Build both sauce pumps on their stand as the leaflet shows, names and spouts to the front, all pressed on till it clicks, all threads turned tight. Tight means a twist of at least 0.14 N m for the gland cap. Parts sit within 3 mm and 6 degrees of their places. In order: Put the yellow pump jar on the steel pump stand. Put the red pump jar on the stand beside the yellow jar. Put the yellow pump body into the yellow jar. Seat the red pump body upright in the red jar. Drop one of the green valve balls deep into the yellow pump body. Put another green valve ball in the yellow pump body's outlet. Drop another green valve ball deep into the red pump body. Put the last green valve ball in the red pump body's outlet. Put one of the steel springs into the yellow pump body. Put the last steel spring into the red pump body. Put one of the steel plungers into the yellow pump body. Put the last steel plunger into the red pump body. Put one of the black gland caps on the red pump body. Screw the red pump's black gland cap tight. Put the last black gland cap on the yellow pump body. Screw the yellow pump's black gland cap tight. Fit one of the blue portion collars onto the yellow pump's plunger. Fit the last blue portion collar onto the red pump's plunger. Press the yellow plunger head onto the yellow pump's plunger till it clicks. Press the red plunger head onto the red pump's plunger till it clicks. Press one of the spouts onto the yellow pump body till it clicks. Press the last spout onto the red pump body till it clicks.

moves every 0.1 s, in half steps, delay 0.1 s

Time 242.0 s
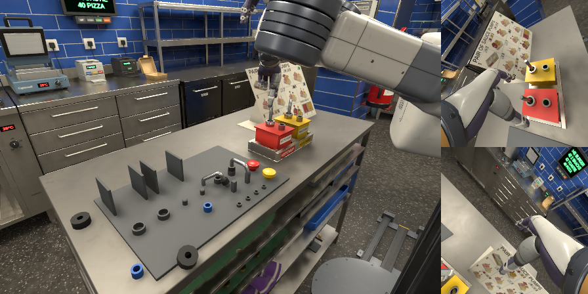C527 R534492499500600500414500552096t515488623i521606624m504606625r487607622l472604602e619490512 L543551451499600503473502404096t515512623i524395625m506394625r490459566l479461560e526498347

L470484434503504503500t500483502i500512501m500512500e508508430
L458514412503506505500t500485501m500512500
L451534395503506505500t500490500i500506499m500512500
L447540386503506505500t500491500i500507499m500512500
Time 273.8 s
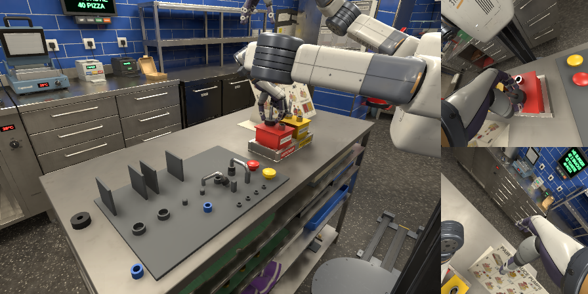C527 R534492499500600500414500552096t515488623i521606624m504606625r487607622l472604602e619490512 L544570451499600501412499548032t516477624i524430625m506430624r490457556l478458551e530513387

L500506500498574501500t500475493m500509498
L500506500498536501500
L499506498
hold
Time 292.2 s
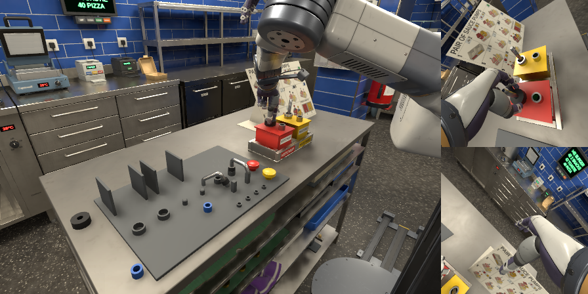C527 R534492499500600500414500552096t515488623i521606624m504606625r487607622l472604602e619490512 L544570451500600500469500405033t514477624i524430625m506429625r490460561l479460555e527492354

L501506502498546501500
L502506499500574500500t504474492r500499497l500499498e475584515
L502506499500578500500
L502506499500568500500
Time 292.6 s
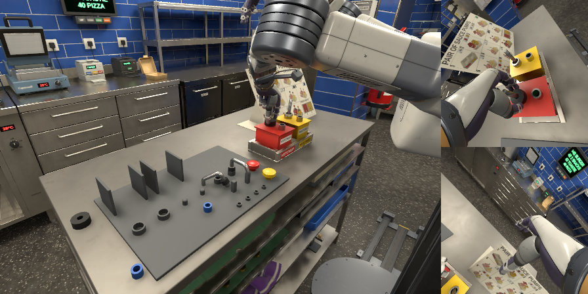C527 R534492499500600500414500552096t515488623i521606624m504606625r487607622l472604602e619490512 L544570451499600499446499416032t515477624i524430625m506430625r490459558l479460553e525501355

L502506499499560498500r500499499l500499499
L502506499499558498500e497534544
L502506499499558498500
L502506499500558500500
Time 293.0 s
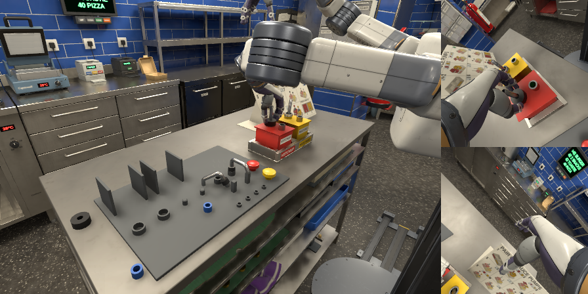C527 R534492499500600500414500552096t515488623i521606624m504606625r487607622l472604602e619490512 L544570452499600500416499445032t516477624i524430625m506430625r490458556l478458551e523509362

L501506498500558500500e506516552
L501506498499558498500
L501506498498558499500
L501506498498558499500e512512555
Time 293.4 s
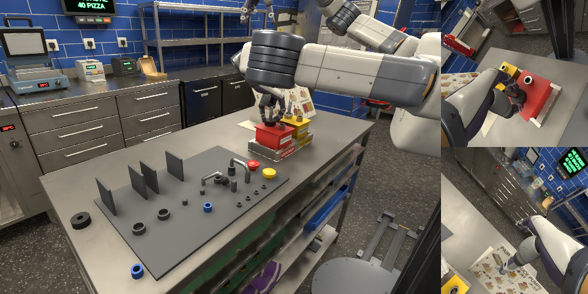C527 R534492499500600500414500552096t515488623i521606624m504606625r487607622l472604602e619490512 L544571452499600500402499481032t516477624i524430625m506430625r490458556l478458551e524512371

L501506496499558498500t500474492m500511496r499499499
L501506496499556498500
L501506496499544498500e512502538
L499500498500494500500
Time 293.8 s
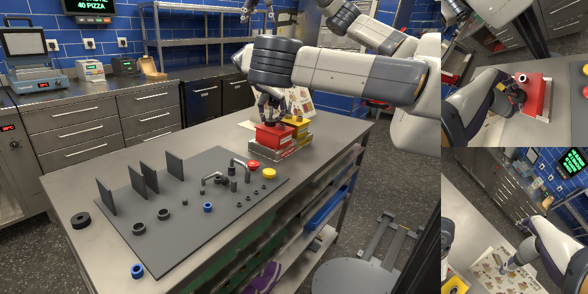C527 R534492499500600500414500552096t515488623i521606624m504606625r487607622l472604602e619490512 L544571452499600501402499518032t518477624i523429625m505430625r490457556l478458551e527514380

Lt497474492
hold
hold
hold
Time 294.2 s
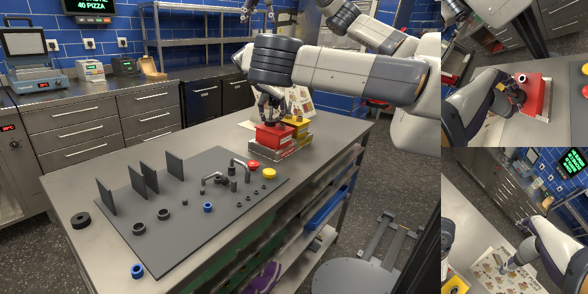C527 R534492499500600500414500552096t515488623i521606624m504606625r487607622l472604602e619490512 L544570452499600501401498514032t515476624i523429625m506430625r489457556l478458551e527513379

L499504498499506498500
L501508496499510496500
L501508498499512496500
L501506498498510499500
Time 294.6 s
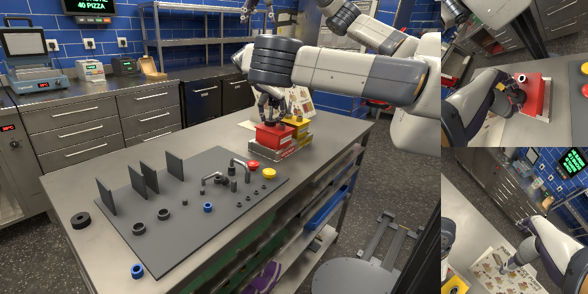C527 R534492499500600500414500552096t515488623i521606624m504606625r487607622l472604602e619490512 L544571452500600501401499517032t515477624i523429625m506430625r489457556l478458551e527514380

L501506498498508499500
hold
hold
L499500498500500500500t498475493i500513497
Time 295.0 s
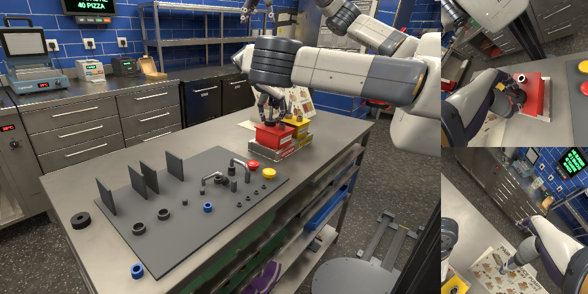C527 R534492499500600500414500552096t515488623i521606624m504606625r487607622l472604602e619490512 L544571452500600500402500521032t516477624i523429625m505430625r489457556l478458551e527514382

hold
hold
hold
L500500500500500500500
hold
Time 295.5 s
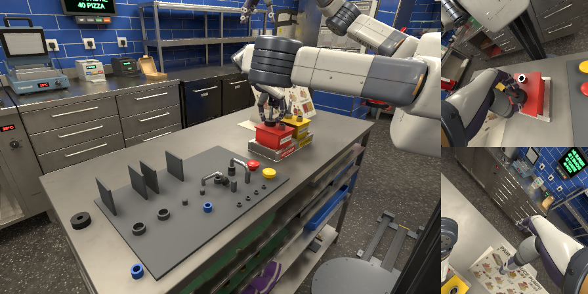C527 R534492499500600500414500552096t515488623i521606624m504606625r487607622l472604602e619490512 L544570452500600500402500520032t516477624i525429625m506430625r489457556l478458551e527514381

hold
L499500498
Lt497476493i498512497
Lt498489498i499506499m500505499
Lt500501500i500499500m500499500
Lt500502500i501498500m500498500
Lt500504500i500496500m500496500
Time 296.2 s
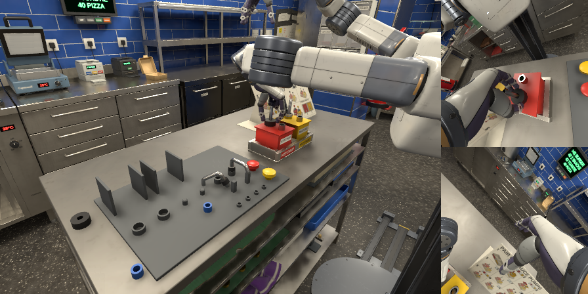C527 R534492499500600500414500552096t515488623i521606624m504606625r487607622l472604602e619490512 L544570452500600500402500519035t516478624i524428625m505429625r489457556l478458551e527514381

Lt500506500i500494500m500494500r500501502l500501502
Lt499506500i499496500m501494500r500501504l501502503
Lt499503500m501497500r501503505l501502506
Lr500501506l501501503
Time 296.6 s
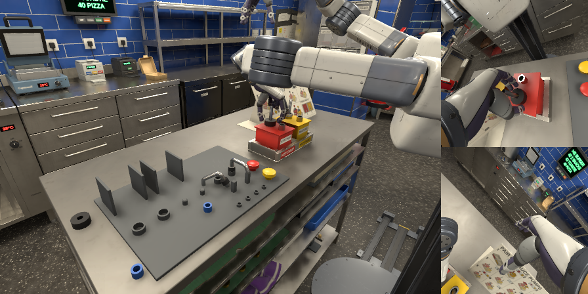C527 R534492499500600500414500552096t515488623i521606624m504606625r487607622l472604602e619490512 L544570451500600500402500520047t516484624i524422625m506422625r490458559l478460553e527514381

Lr500500504l500500502
Lr500500504l500500502
Lr500500502
Lr500500502
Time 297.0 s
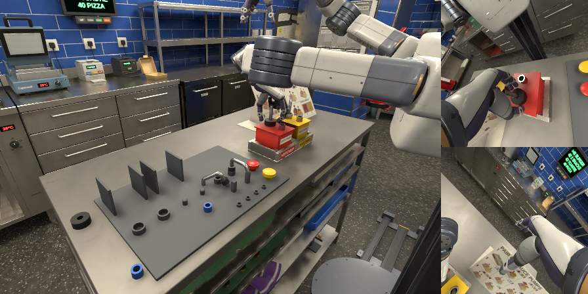C527 R534492499500600500414500552096t515488623i521606624m504606625r487607622l472604602e619490512 L544570452500600500402500520047t515484624i524422625m506422625r490460564l478461557e527514381

Ll501500502
L500496500500502500500r500500501
L501476498499504498500
L501448498
L501414498e506458498
L501398498e510444497
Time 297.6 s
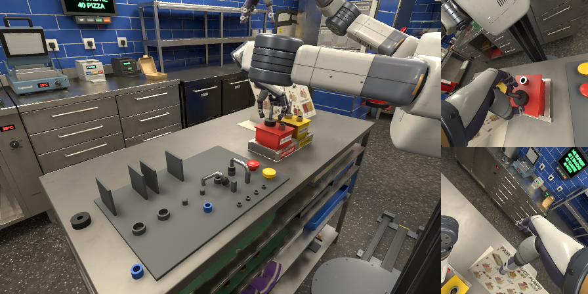C527 R534492499500600500414500552096t515488623i521606624m504606625r487607622l472604602e619490512 L544566451501600500402501522047t515484624i524422625m506422625r490460566l479461559e527512381

L502406499
L500432500
L500466500
hold
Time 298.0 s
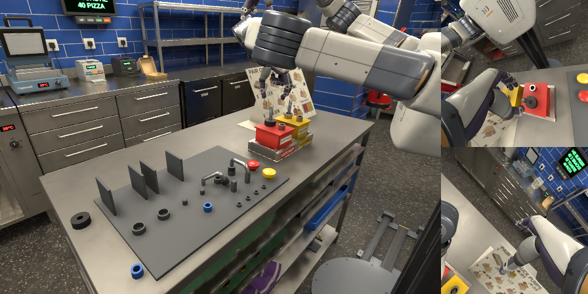C527 R534492499500600500414500552096t515488623i521606624m504606625r487607622l472604602e619490512 L544548451501600500402501522047t515484624i524422625m506422625r490460566l479461559e529504381

hold
hold
hold
B500501495
B501504481
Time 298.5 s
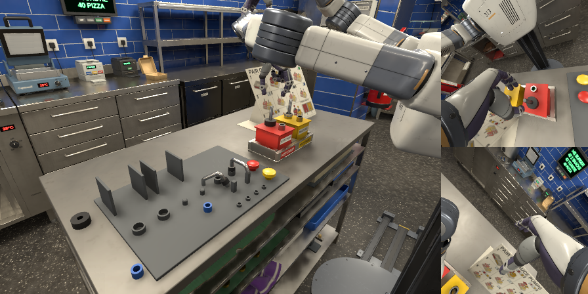C527 R534492499500600500414500552096t515488623i521606624m504606625r487607622l472604602e619490512 L544546451501600500402501522047t515484624i524422625m506422625r490460566l479461559e529503381

B502508464
B503511449
L501500502 B503513439
B502514434
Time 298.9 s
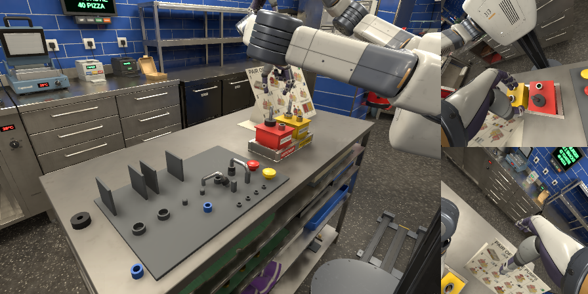C527 R542492507500600500420500559096t515488623i521606624m504606625r487607622l472604602e628490513 L548547459501600500405501531047t515484624i524422625m506422625r490460566l479461559e527503391

B502513438
B501511447
B500508461
B500505477
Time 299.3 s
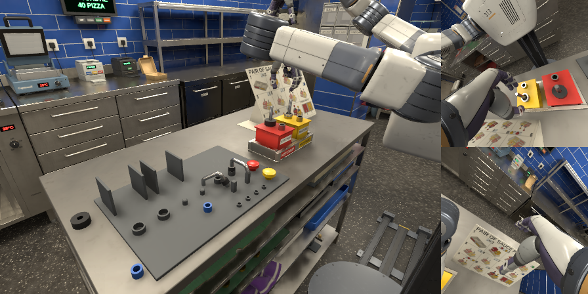C527 R563492522500600500433500574096t515488623i521606624m504606625r487607622l472604602e649490510 L559547473501600499413501549047t515484624i524422625m506422625r490460566l479461559e525503412

hold
hold
hold
hold
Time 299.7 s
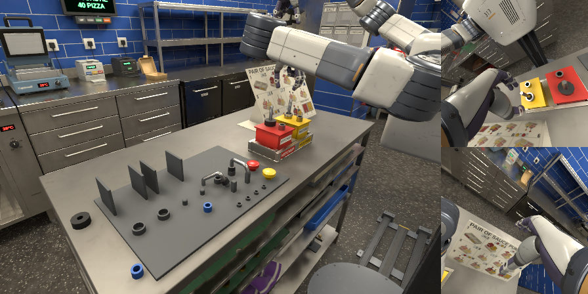C527 R566492523500600500435500576096t515488623i521606624m504606625r487607622l472604602e651490509 L561547475501600500414501551047t515484624i524422625m506422625r490460566l479461559e525503413

hold
L500478500
L495458497500498500500
L484460488500490500500
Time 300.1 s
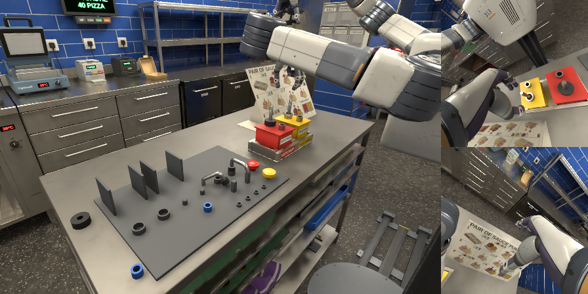C527 R566492523500600500435500576096t515488623i521606624m504606625r487607622l472604602e651490509 L561545475501600500414501551047t515484624i524422625m506422625r490460566l479461559e525503413

L470480473500478500500t500504500i500495500m500496500
L447500456500464500500e453492424
L427512443500452500500t500504500m500496500
L411520429500442500500i500499500
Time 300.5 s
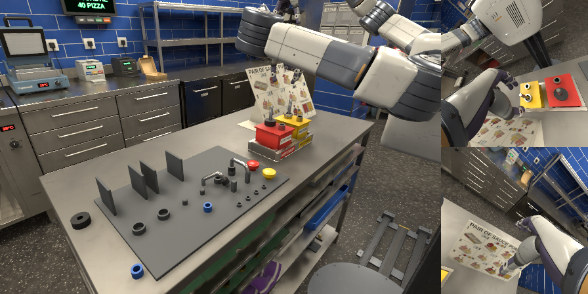C527 R566492523500600500435500576096t515488623i521606624m504606625r487607622l472604602e651490509 L555540470500600500408500538053t515487624i524419625m506419625r490460566l479461559e520500405

L400522419500434500500e442518358
L392524413500426500500e453514341
L392524413500426500500e470516349
L391524411500426500500e484524347
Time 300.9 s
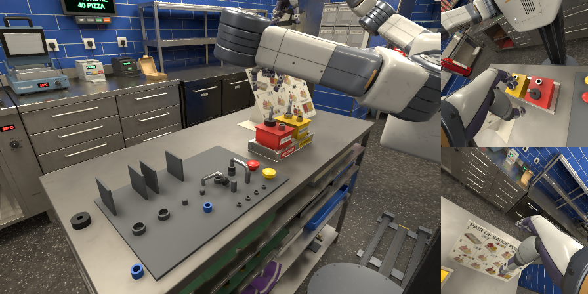C527 R566492523500600500435500576096t515488623i521606624m504606625r487607622l472604602e651490509 L535545455500600500400500494056t515489624i524418625m506418625r490460566l479461559e508503377

L390524413500428500500e497526358
L389524411500426500500e508528366
L390524413500426500500e516530380
L392524413500428500500e523532390
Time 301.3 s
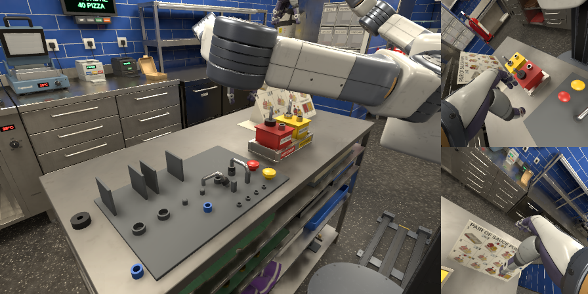C527 R566492523500600500435500576096t515488623i521606624m504606625r487607622l472604602e651490509 L513550437501600500416501445056t515489624i524418625m506418625r490460566l479461559e507508348

L390524413500428500500e529530399
L392524413499426502500
L389524411499426502500
L391524411500426500500
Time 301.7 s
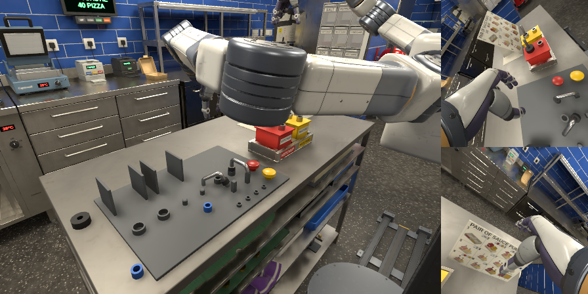C527 R566492523500600500435500576096t515488623i521606624m504606625r487607622l472604602e651490509 L491555419501600500454500411056t515489624i524418625m506418625r490460566l479461559e512514327

L389524411500426500500
L390524413498426501500
L390524413499426502500
L390524413499426502500
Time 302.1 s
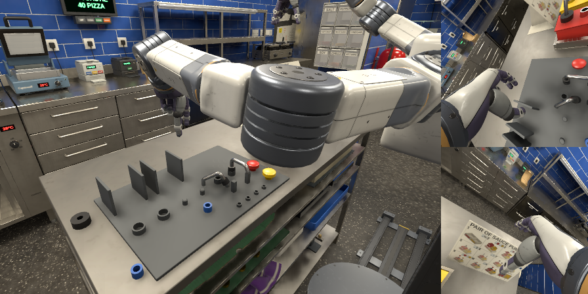C527 R566492523500600500435500576096t515488623i521606624m504606625r487607622l472604602e651490509 L469560402501600500504500400056t515489624i524418625m506418625r490460566l479461559e518520315

L388524412501426502500
L390524413500428500500
L390524415498426501500
L389524416498426501500
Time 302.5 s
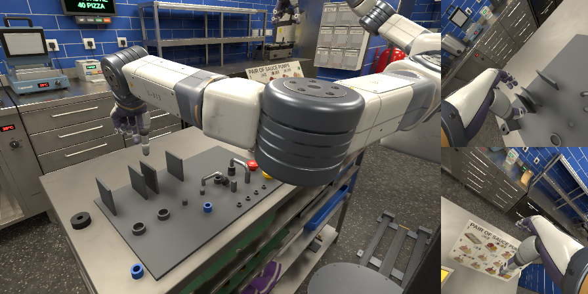C527 R566492523500600500435500576096t515488623i521606624m504606625r487607622l472604602e651490509 L447564384501600501553500415056t515489624i524418625m506418625r490460566l479461559e521522311

L391524417499428502500
Re500498500 L399532423499434502500e480486532
L412542434499440502500
L431562452499456502500
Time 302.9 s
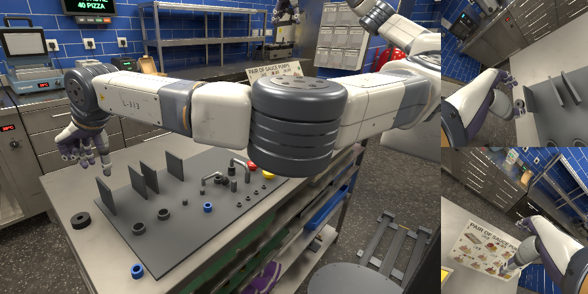C527 R566492523500600500435500576096t515488623i521606624m504606625r487607622l472604602e651490509 L426570366501600501587499451056t515489624i524418625m506418625r490460566l479461559e518521315

L456584468498472501500
L476584486498484501500
L491566496
L498536501
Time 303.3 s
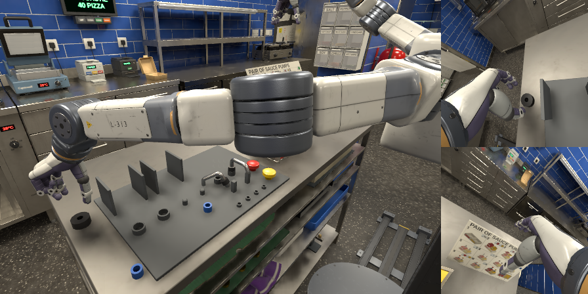C527 R566492523500600500435500576096t515488623i521606624m504606625r487607622l472604602e651490509 L415584358501600500596499473056t515489624i524418625m506418625r490460566l479461559e514522322

L501512502
hold
hold
hold
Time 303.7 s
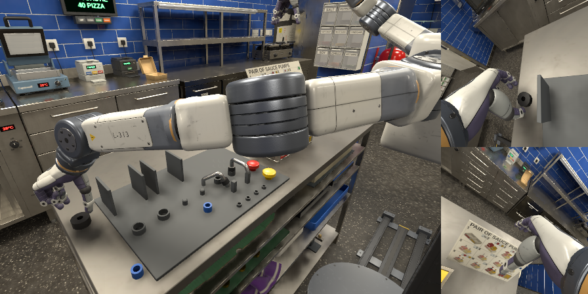C527 R566492523500600500435500576096t515488623i521606624m504606625r487607622l472604602e651490509 L415589358500600500596500474056t515489624i524418625m506418625r490460566l479461559e513523324

hold
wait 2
L500520500
L500542500
L499552498
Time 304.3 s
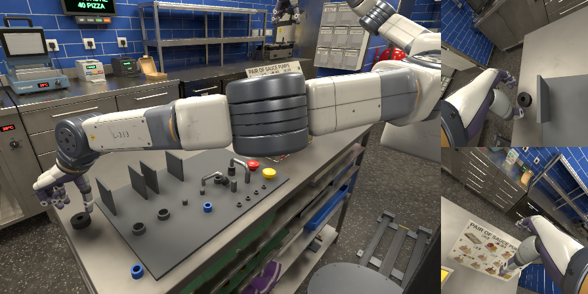C527 R566492523500600500435500576096t515488623i521606624m504606625r487607622l472604602e651490509 L415590359500600500596500473056t515489624i524418625m506418625r490460566l479461559e513523324

L500546500
L500528500
hold
L500500500
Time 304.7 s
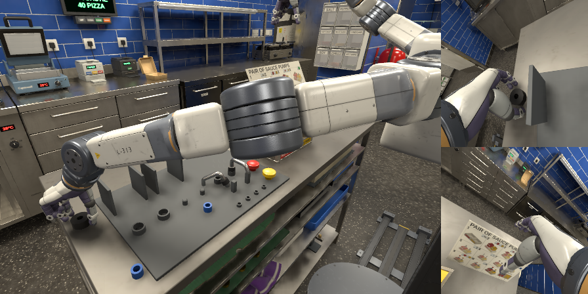C527 R566492523500600500435500576096t515488623i521606624m504606625r487607622l472604602e651490509 L415599358500600500596500473056t515489624i524418625m506418625r490460566l479461559e512525326

Lt500494500i500506500m500506500
Lt500488500i500512500m500512500
Lt500488500i500512500m500512500
Lt500489500i500511500m500511500
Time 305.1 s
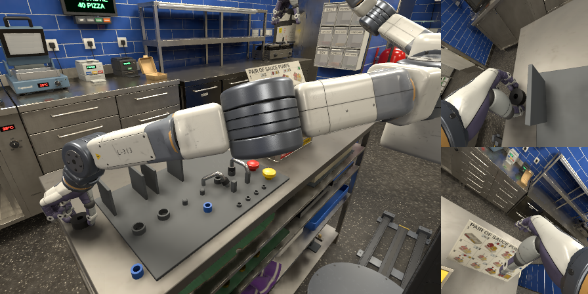C527 R566492523500600500435500576096t515488623i521606624m504606625r487607622l472604602e651490509 L415599358500600500596500473040t515481625i524426626m506426625r490460566l479461559e512525326

Lt500501500i500501500m500501500
Lt501493498i499503499m500502498r500500499l500500499
Lt502485496i499505498m500505497r500500497l500500497
Lt502480495i499508498m499508497
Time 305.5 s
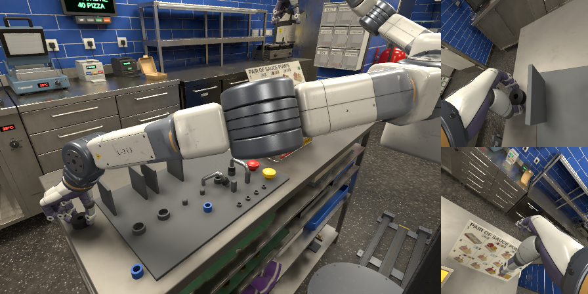C527 R566492523500600500435500576096t515488623i521606624m504606625r487607622l472604602e651490509 L415599358500600500596500473036t515480624i524429626m507429625r490460565l479461559e512525326

Lt501483496i499509498r500500497l501500497
Lt501482496i498511498m500510498r500500497l501499498
Ll501499498
Lr500500497l500500498
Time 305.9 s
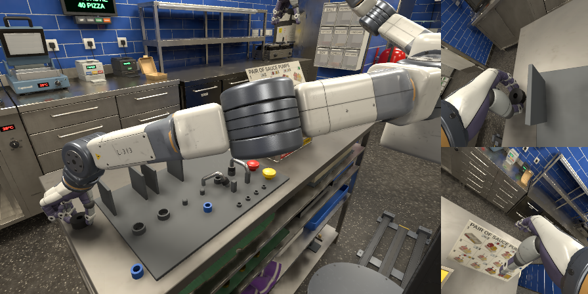C527 R566492523500600500435500576096t515488623i521606624m504606625r487607622l472604602e651490509 L415599358500600500596500473034t515478624i524429625m506429625r490460561l479460555e512525326

hold
Lr500499497l500500498
L500486500
L501460502
L508426506r500499498l500499499
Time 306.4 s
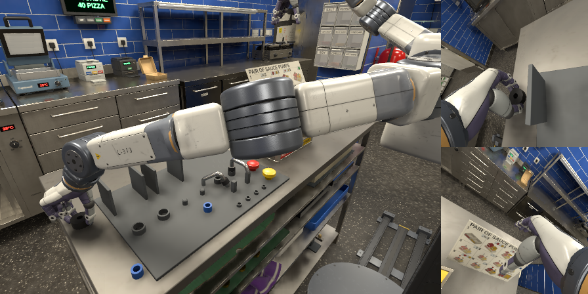C527 R566492523500600500435500576096t515488623i521606624m504606625r487607622l472604602e651490509 L415597358500600500596500473034t515479624i524429626m506429626r490459558l479460553e513524325

L518396512
L535382524
L554384539i499510498r499499499l500499499
L576402558
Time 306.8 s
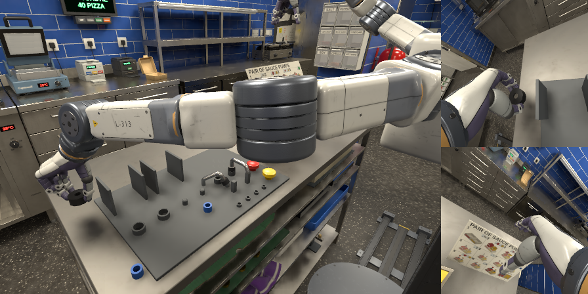C527 R566492523500600500435500576096t515488623i521606624m504606625r487607622l472604602e651490509 L418580361500600500596500474034t515479624i524429626m506429626r490458556l478459552e516522319

L594426572
L607450581
L614470586
L616482587
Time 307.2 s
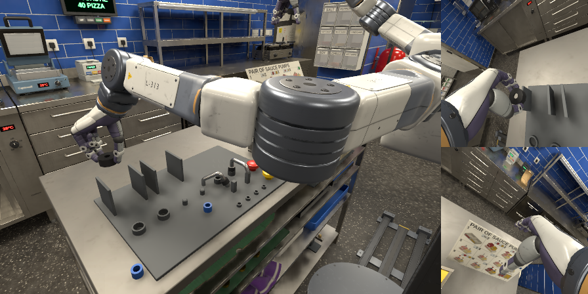C527 R566492523500600500435500576096t515488623i521606624m504606625r487607622l472604602e651490509 L439563376499600500597501474034t515478624i524429626m507429626r490457556l478458551e521522311

L617486589
L617486589
L617488589
Re500500500 L617488589e480476532
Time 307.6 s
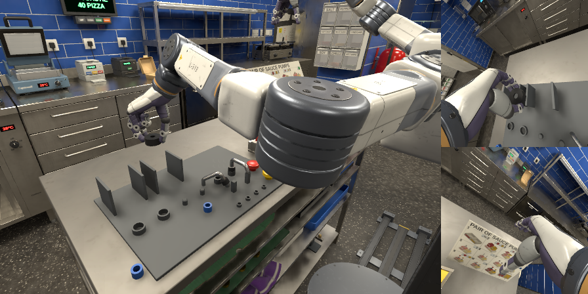C527 R566492523500600500435500576096t515488623i521606624m504606625r487607622l472604602e651490509 L462559393499600500597501474034t515478624i524429626m507429626r490457556l478458551e520522312

L617488589
L617484589
L617486589
L614486587e465450580
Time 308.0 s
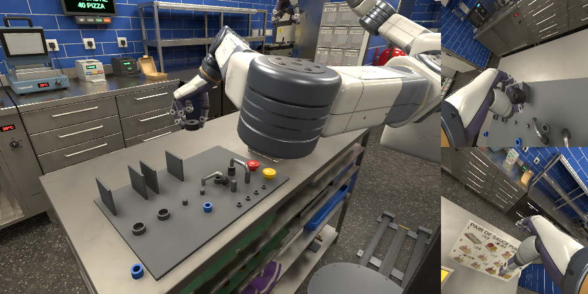C527 R566492523500600500435500576096t515488623i521606624m504606625r487607622l472604602e651490509 L482557409499600500596501474034t515478624i524429626m507429626r490457556l478458551e516517319

L616486587
L614484587
L614484587e479442622
L614484586e489442629
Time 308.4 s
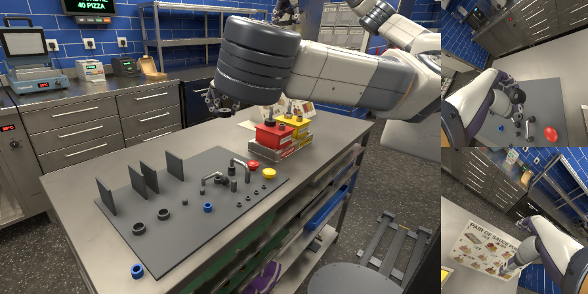C527 R566492523500600500435500576096t515488623i521606624m504606625r487607622l472604602e651490509 L505553426499600500596501474034t515478624i524429626m507429626r490457556l478458551e509506338

L614482587e502440638
L614484586
L614482587t500482496m499509497r500499500
L616484587
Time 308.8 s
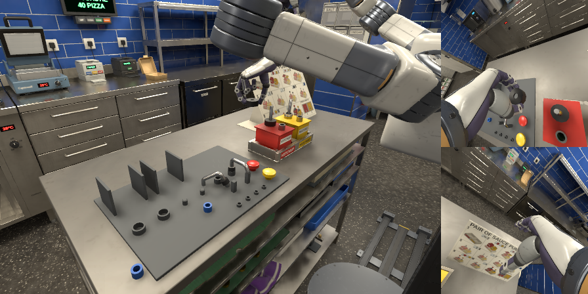C527 R566492523500600500435500576096t515488623i521606624m504606625r487607622l472604602e651490509 L528550443499600500596501474034t515478624i524429626m507429626r490457556l478458551e509495365

L614484586e553460637
L608486581e569444620
L594486572e572448599
L570498554e554474572
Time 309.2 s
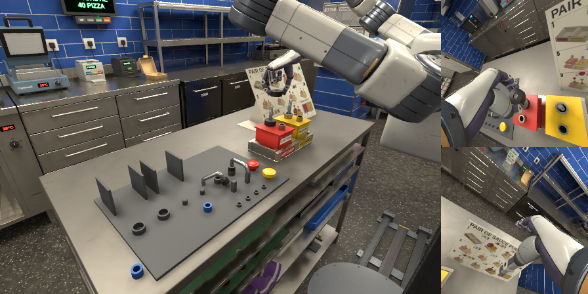C527 R566492523500600500435500576096t515488623i521606624m504606625r487607622l472604602e651490509 L551547460500600500596500474034t514478624i524429626m506429625r490457556l478458551e520486393

L544514534
L521522515
hold
hold
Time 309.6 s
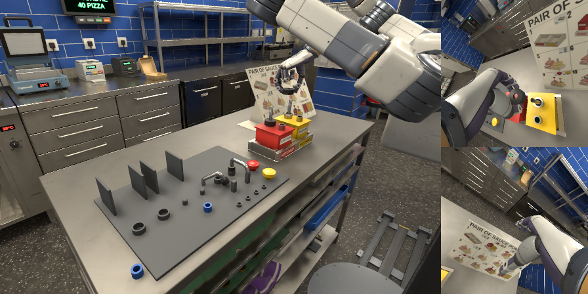C527 R566492523500600500435500576096t515488623i521606624m504606625r487607622l472604602e651490509 L561548468500600500596500474034t514478624i524429626m506429625r490457556l478458551e528484405

hold
hold
hold
hold
